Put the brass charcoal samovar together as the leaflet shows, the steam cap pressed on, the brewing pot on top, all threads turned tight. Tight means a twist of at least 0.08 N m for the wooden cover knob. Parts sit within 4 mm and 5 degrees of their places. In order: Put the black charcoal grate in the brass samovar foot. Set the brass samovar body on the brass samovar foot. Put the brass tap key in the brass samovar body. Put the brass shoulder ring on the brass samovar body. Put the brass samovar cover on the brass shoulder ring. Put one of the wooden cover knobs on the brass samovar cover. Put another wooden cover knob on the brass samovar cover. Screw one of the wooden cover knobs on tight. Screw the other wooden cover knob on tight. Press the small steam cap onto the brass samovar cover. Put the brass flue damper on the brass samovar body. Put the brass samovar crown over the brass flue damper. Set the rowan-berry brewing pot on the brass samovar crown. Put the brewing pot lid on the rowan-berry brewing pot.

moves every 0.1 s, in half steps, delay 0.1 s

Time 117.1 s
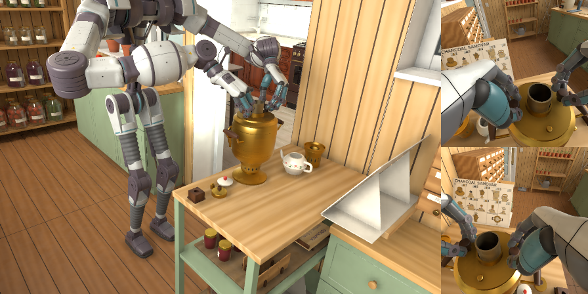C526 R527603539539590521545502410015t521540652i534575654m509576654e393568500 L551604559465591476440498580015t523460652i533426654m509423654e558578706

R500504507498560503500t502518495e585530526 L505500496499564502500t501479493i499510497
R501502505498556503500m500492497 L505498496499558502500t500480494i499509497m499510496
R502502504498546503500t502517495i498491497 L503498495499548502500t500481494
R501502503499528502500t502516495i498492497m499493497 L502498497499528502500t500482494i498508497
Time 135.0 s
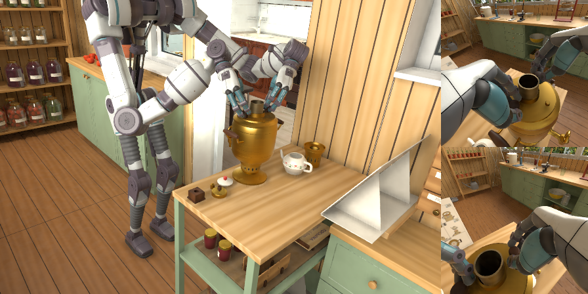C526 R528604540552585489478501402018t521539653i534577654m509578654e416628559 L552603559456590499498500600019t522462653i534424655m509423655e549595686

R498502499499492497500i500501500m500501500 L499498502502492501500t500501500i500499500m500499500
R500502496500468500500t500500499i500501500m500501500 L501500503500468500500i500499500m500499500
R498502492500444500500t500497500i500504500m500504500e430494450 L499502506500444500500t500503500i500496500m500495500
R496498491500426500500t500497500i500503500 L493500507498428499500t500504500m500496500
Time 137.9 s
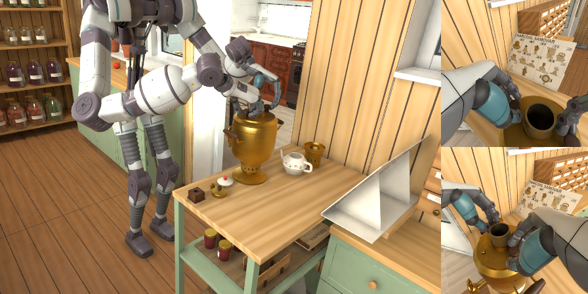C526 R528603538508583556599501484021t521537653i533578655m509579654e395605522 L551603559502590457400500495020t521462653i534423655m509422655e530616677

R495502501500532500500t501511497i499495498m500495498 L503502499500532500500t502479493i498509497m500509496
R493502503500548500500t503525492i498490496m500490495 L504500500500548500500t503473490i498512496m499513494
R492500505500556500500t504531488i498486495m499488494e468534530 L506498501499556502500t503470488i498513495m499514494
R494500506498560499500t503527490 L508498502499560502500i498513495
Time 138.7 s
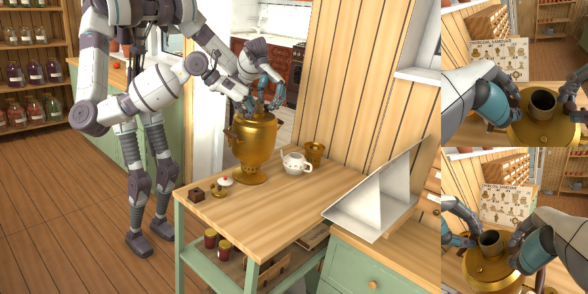C526 R528604539541583538566502425015t521541652i534576654m508576654e388618535 L551604559475591466419499559015t522459652i534425654m509423654e541605697

R498500508499560502500t503523492i497487496 L507498497499560502500t501475491m499513495
R499500509498560503500t503522493m500490496 L507500497498560503500t501476491i498511496
R499502509498560503500t503521493i498488496m500491496 L507500497498560503500t501477492i498510497m499512495
R501502510499562502500t503520493e566520552 L505500496499560502500t501478493
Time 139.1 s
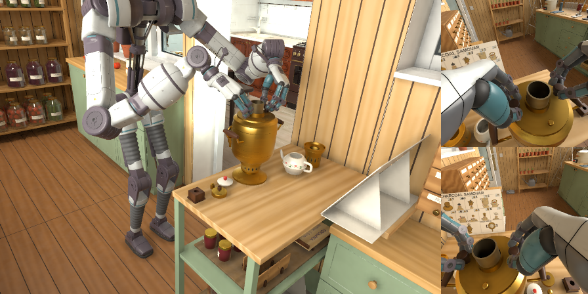C526 R527604539553583517528502404015t521540652i533576655m508576654e398625546 L552604559462590480451499587016t523459652i534425654m509423654e547598697

R502502508499560502500t503520494m500492497 L505500496499560502500
R502500508498554503500t503519494i498489497 L503500495499554502500t500479493m499511496
R501500505498544503500 L503500495499544502500
R502500504499526502500 L502500497499526502500t500480493i498509497m500510496
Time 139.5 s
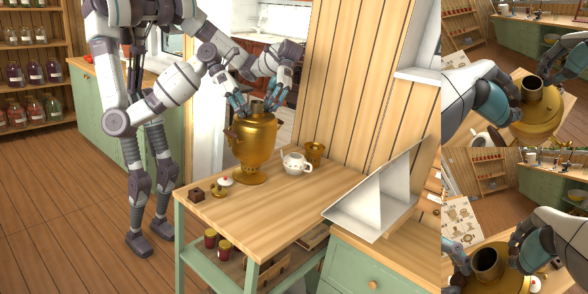C526 R527604540555583495488501401016t521540653i534576655m509576654e411628556 L552604558456590495489500599016t523460653i534424654m509423654e550594689

R502500501499510502500i498490496 Lm500510496
Rt503518494m500493497 Lt499483495i499508498m500509497
R500500500t502517495 Lt499485495i499507498m500508497
Rt502518495i498490497 Lt499487496i499506498m500507498
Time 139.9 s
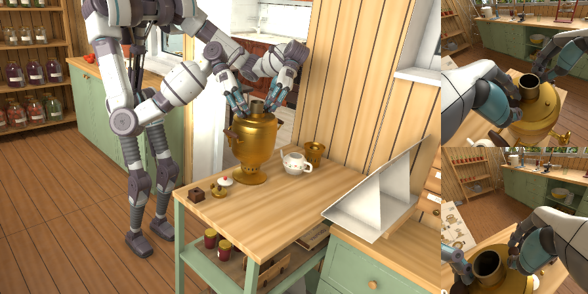C526 R528604540554584490481501402016t521540653i534576654m509576654e413627557 L552604558456590498496500600016t522460653i534424654m509423654e550594688

Rt502514496i499492498m500494498 Lt499490497i499504498m500505498
R500500500500504500500t501505498i500497499m500498499 L500498500500504500500t500496499i500502499m500502499
R500500500500506500500t500499500i500500499m500501500 L500498500500506500500t501500500i500500501m499500500
R502500501500506500500i499501500 L500498500500506500500t500501500i500499500m500499500
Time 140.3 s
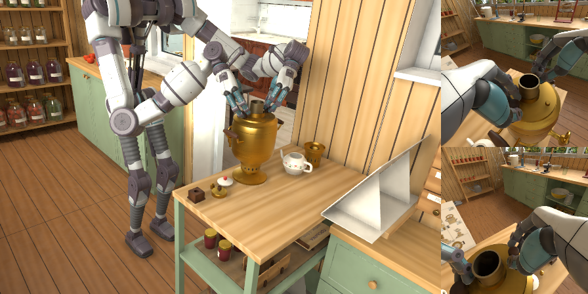C526 R527604540554584489479501402017t521539653i534576654m509576654e414628558 L552604558456590499498500600018t522461653i534424654m509422654e550594687

R500500500500502500500i499501500m500501500 L500498500500502500500
R499500497500480500500t500499500i500501500m500501500e474496477 L499498502500480500500t499501500i500499500m500499500
R499500495500454500500t500498500i500503500m500503500 L498500503500456500500t500502500i500497500m500497500
R496498491500434500500t500497500m500503500 L496500507500436500500t500503500i500497500
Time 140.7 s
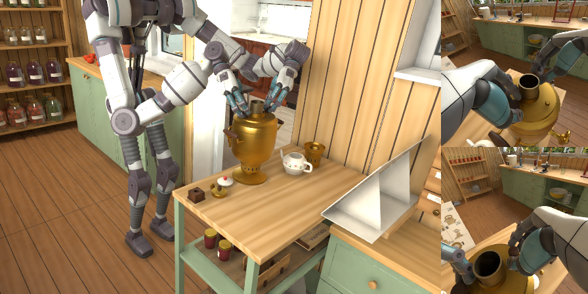C526 R528604540554584493487501401021t521537653i534578654m509578654e409627554 L552603558456590496490500599021t522463653i534422654m509421654e550595691

R496498491501422498500e407480429 L493500507500424500500
R499498490501416498500i500501500e406466419 L493500507500418500500i500498500e471534541
R500498488501416498500i500501500m500501500e417456421 L494502506501418498500t499501500e466542517
R503498488502416497500 L493500503499418497500
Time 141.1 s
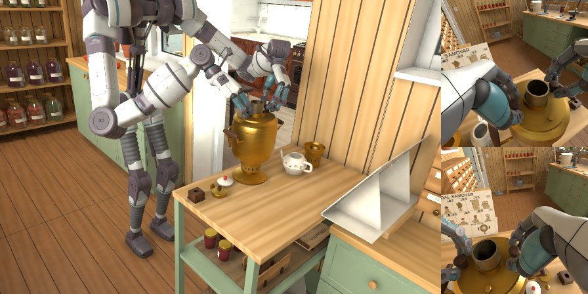C526 R528604540549584523541501409026t521535653i534581655m509581654e393621539 L552604559464590474440498580027t522466653i534419654m509418654e544601699

R505498489504416498500t500499500 L493500503499418497500
R506498490504416498500 L492502502501418498500
R506496490504418498500 L493500500501418498500
R506496490505426496500 L492502498501426498500
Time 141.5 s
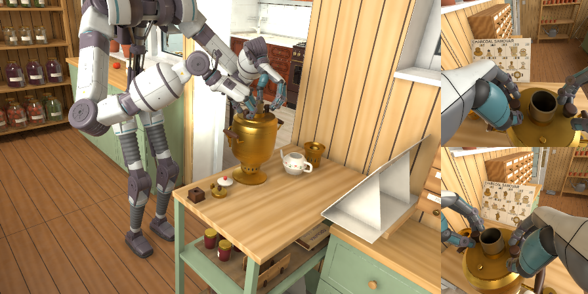C526 R528604539527584547585502448027t521534653i534582655m509582654e388609525 L551603559485590458406499533028t522466653i534418654m509418654e536611690

R507494493505440496500 L492502498503440499500e474524423
R505496496502464497500 L494500499503464499500
hold
hold
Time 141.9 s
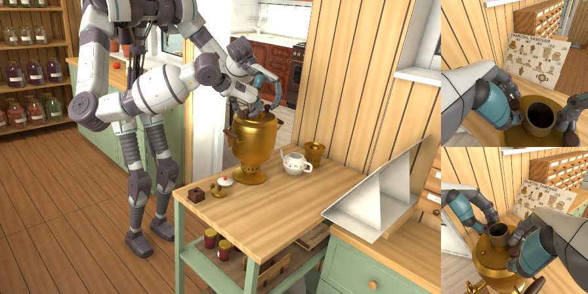C526 R528604538510583555598501481028t521534653i534582655m509582654e393604521 L551603559500590455400499498027t521466653i534418654m509418654e532615680

hold
hold
hold
L501502498
